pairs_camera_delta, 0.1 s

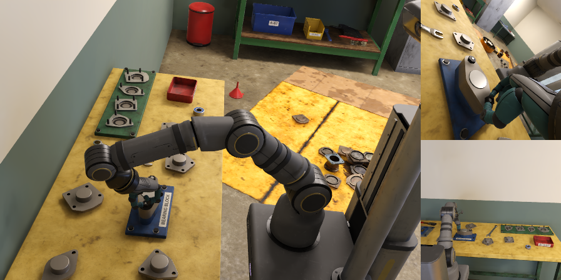R -161 168 1063, -7 80 60, 88 -23 41, 5, tips 15 26 90, 15 51 91, 5 37 60. Base. Camera 836, 11 -81 -58

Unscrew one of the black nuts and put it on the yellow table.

position x=+0 y=+0 z=+0 rotation rx=+0.6 ry=-4.2 rz=-3.0 grip=-5 thumb thumb_x=+2 thumb_y=+14 thumb_z=-7 index index_x=+3 index_y=-15 index_z=-9 middle middle_x=+0 middle_y=+0 middle_z=-3 | base forward=+0 left=+0 turn_left=+0.0
